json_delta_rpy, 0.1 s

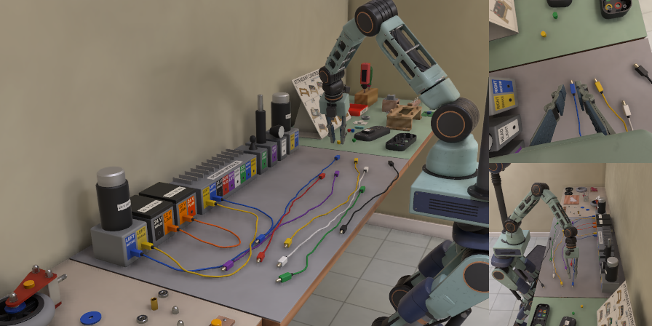R 488 -333 88, 4 -37 -93, -100 -8 -1, 25. Base. Camera -190 1489 661, 48 -81 -33, -86 -50 -3

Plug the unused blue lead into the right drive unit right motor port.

{}
